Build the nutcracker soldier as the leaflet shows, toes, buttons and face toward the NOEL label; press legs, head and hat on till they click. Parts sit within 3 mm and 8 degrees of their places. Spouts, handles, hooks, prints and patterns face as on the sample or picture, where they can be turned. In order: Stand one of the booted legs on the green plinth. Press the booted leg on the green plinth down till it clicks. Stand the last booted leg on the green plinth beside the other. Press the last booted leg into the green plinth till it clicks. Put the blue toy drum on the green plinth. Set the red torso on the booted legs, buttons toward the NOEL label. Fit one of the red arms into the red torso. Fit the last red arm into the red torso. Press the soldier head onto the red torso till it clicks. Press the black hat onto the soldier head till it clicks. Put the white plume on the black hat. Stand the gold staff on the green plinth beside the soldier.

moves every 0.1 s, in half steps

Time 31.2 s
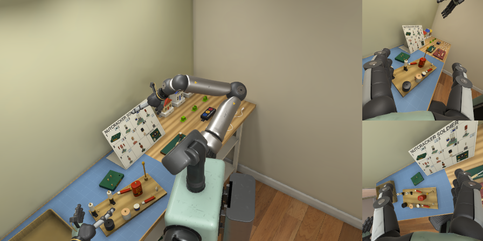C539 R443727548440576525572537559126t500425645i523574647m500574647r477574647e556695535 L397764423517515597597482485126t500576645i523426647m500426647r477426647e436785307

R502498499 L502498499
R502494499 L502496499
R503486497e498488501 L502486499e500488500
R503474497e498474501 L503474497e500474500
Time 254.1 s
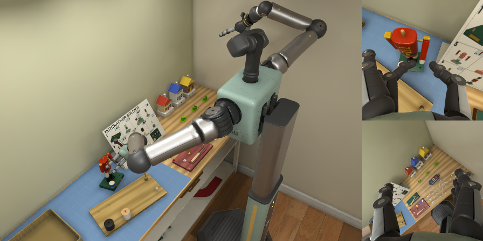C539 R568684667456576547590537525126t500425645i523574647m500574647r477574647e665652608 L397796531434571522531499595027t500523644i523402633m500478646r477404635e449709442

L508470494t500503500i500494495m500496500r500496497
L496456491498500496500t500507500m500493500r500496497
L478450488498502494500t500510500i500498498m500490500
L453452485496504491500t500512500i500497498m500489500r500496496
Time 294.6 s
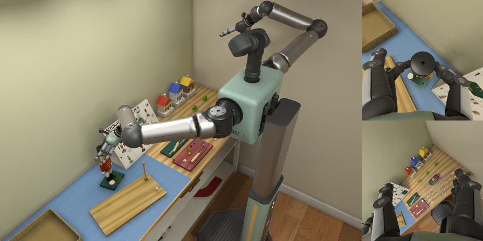C539 R569684667456576547590537524126t500425645i523574647m500574647r477574647e665652609 L380774526428569492490501599041t500530644i523420645m500471646r477422645e441696463

hold
L502514495
L500504496t500475492i500501500m500537485
L498504496t500491498m500514497
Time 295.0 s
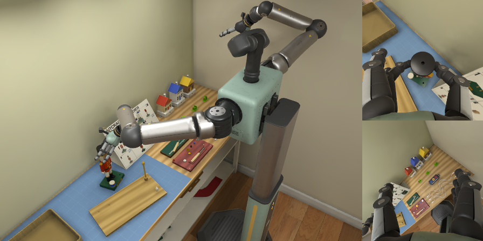C539 R568684667456576547590537525126t500425645i523574647m500574647r477574647e665652609 L380774526429570492490501599041t500530644i523421645m500471646r477422645e441696463

Lt500501500i500499500m500500501
Li500499500
Lt500501500m500501500
Lm500501499
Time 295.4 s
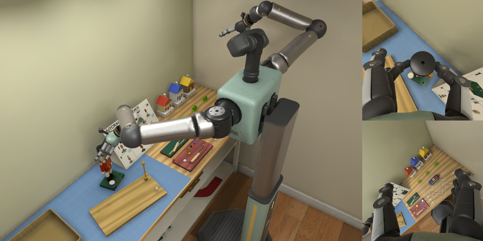C539 R568683667456576547590537524126t500425645i523574647m500574647r477574647e665652609 L380775526429570492490501599045t500532644i523420645m500469647r477422645e441696463

Lt500502500m500499499
Lt500507500i500493496m500493499r500492496
Lt500510500i500487492m500491500r500486492
Lt500508500i500483489m500494500r500486492
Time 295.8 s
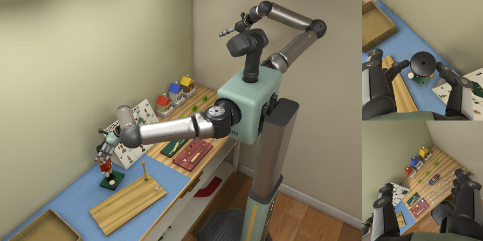C539 R568683667456576547590537525126t500425645i523574647m500574647r477574647e665652609 L379775526429570492490501599058t500539644i523412640m500462646r477413640e441696463

Lt500503501i500487491r500487491
Li500490492r500489492
L502496499i500494495r500491493
L502484499i500496496
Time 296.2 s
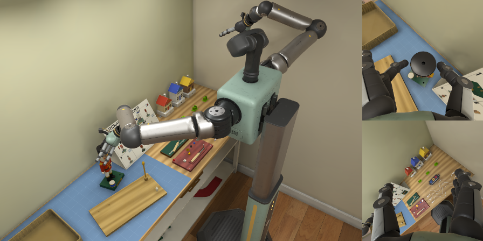C539 R568683667456576547590537525126t500425645i523574647m500574647r477574647e665652609 L380775526429570492490501599061t500540645i523399631m500461646r477400631e441696463

L502470499r500497497
L501456497r500498498
L501452497i500499499
L501460497
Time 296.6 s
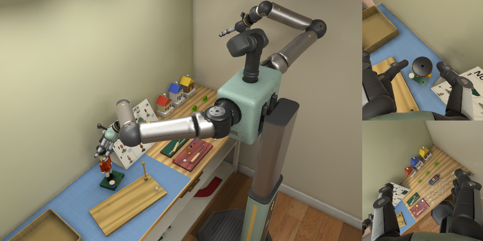C539 R568683667456576547590537525126t500425645i523574647m500574647r477574647e665652609 L379766526429570492490501599061t500540645i523398629m500461646r477398629e441692462

L501470497
L501486497
hold
L502498499
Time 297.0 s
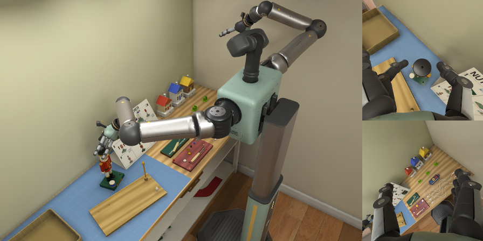C539 R568684667456576547590537525126t500425645i523574647m500574647r477574647e665652609 L379763526429570492490501599061t500540645i523398629m500461646r477398629e441691462

hold
L506498498502500499500t500498500m500502501
L518500497505504496500t500495500m500505501
L534504494507508491500t500492500m500508500
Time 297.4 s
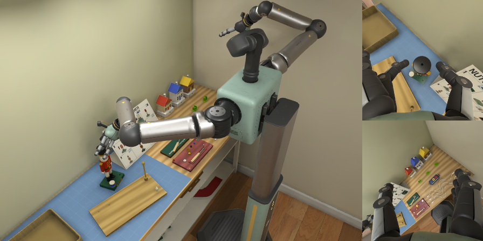C539 R568684667456576547590537525126t500425645i523574647m500574647r477574647e665652609 L382763526431572495492499600056t500538645i523398629m500464647r477398629e441691460

L554508490511512485500t500489500m500511500
L568514487513516484500t500488500m500512500
L574530476507520495500t500496499m500505499
L575546467499522507500t500486496i500501502m500520494r500502502
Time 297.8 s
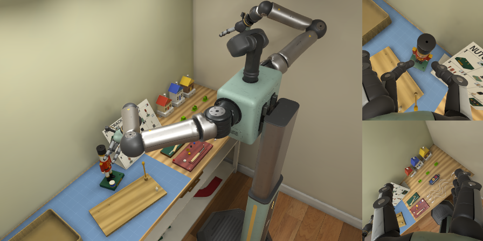C539 R568683667456576547590537525126t500425645i523574647m500574647r477574647e665652609 L397769523435576507504494600035t500528645i523398629m500475646r477398629e444692447

L574554465495522513500t500497500i500499500m500502500r500499500
L578556468492520512500t500497500m500502500
L585554476490518502500t500488497i500504503m500515495r500504503e509516479
L591546484490518491500t500500501i500501500m500498501r500501500e504508494
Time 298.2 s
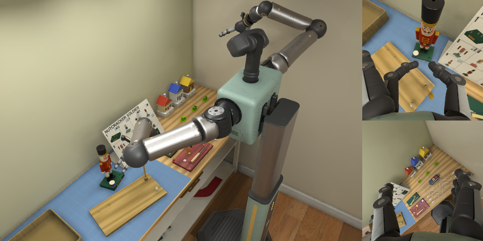C539 R568683667456576547590537525126t500425645i523574647m500574647r477574647e665652609 L414780517434574513519501598013t500519643i523400631m500488643r477400631e448697439

L593538490489518483500i500499499r500499499e500508504
L594536491488516477500e496510512
L595536493488516477500e492508518
L595536493488516477500
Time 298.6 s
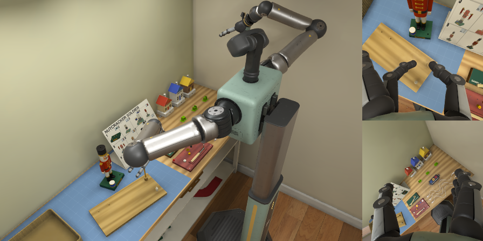C539 R568683667456576547590537524126t500425645i523574647m500574647r477574647e665652609 L435789515448584513532505595026t500523645i523397629m500479646r477397629e447699441

L592540492489514479500
L588546487491510484500
L575554482497502497500
L555562477501494508500
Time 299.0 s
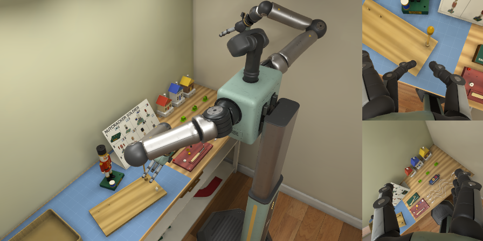C539 R568684667456576547590537525126t500425645i523574647m500574647r477574647e665652609 L452800513454588512537507593026t500523645i523397629m500479646r477397629e446705447

L532562474505488517500
L513556473508484525500
L502552473511482528500e519570514
L496550476512484530500e525564503
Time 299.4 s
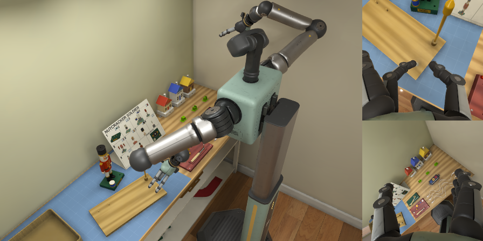C539 R568684667456576547590537524126t500425645i523574647m500574647r477574647e665652609 L454812508438578511524505597026t500523645i523397629m500479646r477397629e448719452

L494548474510482530500e521558504
L495544476510482528500e520552516
L496536480509486522500e515542522
L497526488507490517500e510532520
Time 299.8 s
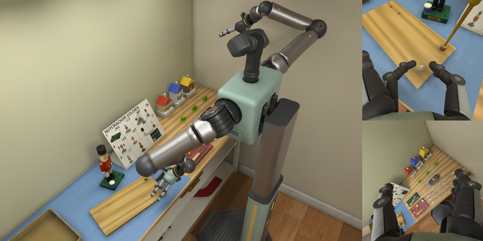C539 R568683667456576547590537525126t500425645i523574647m500574647r477574647e665652609 L453820503425565508513502599026t500523645i523397629m500479646r477397629e453730454

L500512494504496509500e506516510
Le502504504
L501500497501500502500
hold
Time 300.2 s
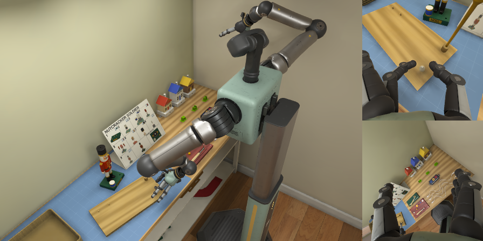C539 R568684667456576547590537525126t500425645i523574647m500574647r477574647e665652609 L452822503422562508511501599026t500523645i523397629m500479646r477397629e454732455

hold
L499512498
L497528499
L498534501
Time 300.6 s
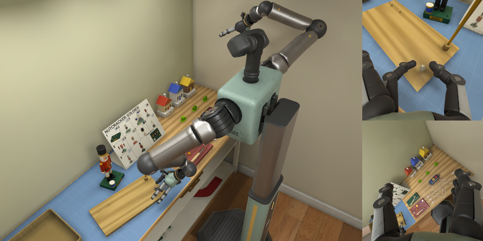C539 R568683667456576547590537524126t500425645i523574647m500574647r477574647e665652609 L452826503421561508511501599026t500523645i523397629m500479646r477397629e453733459

L500534500
L502530499
L501524497
hold
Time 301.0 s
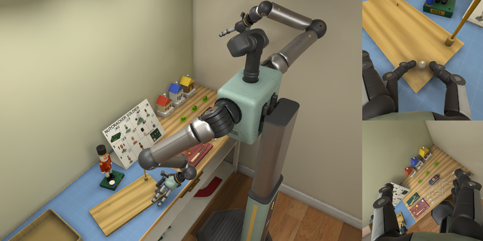C539 R568684667456576547590537524126t500425645i523574647m500574647r477574647e665652609 L452832503422562508511501599026t500523645i523397629m500479646r477397629e453735467

L501502497
L501500497
Lt500498500m500501500
Lt500495500m500504500
Lt500495500
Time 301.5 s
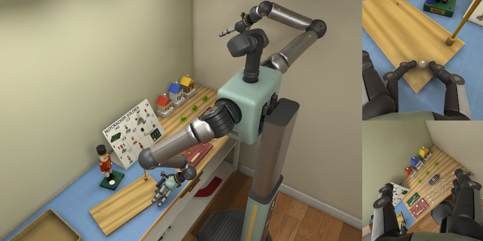C539 R568684667456576547590537524126t500425645i523574647m500574647r477574647e665652609 L452832503422562508511501599022t500521645i523397629m500481646r477397629e453735468

Lt500495500m500504500
Lt500495500m500504500
Lt500495500m500504500
Lt500495500m500504500
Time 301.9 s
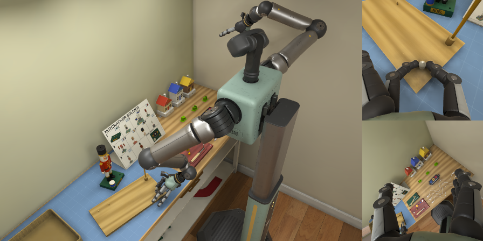C539 R568684667456576547590537524126t500425645i523574647m500574647r477574647e665652609 L452832503422562508511501599013t500516645i523397629m500485647r477397629e453735468

Lt500497500m500501500
Lt500489495i500503503m500517493r500503503
Lt500478488i500506505m500533481r500506505
Lt500471482i500506505m500543470r500506505
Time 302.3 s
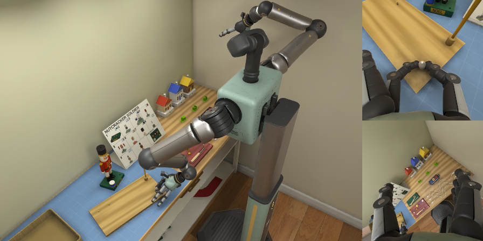C539 R568684667456576547590537525126t500425645i523574647m500574647r477574647e665652609 L452832503422562508511501599008t500513644i523401632m500487646r477401632e453735468

Li500506505r500506505
Lt500472483i500506505r500506505
Li500506505r500506505
Li500507505m500543470r500507505
